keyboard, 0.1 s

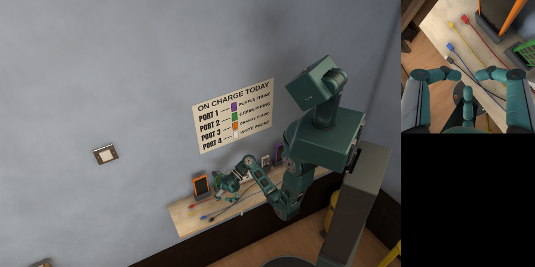R -42 1201 887, -44 89 -8, 67 39 63, 30, tips 0 -23 136, 20 12 137, -20 12 137. Base. Camera 1285, -8 65 76, 99 12 0

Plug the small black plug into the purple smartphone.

> a9 f7 s12 k3 l1
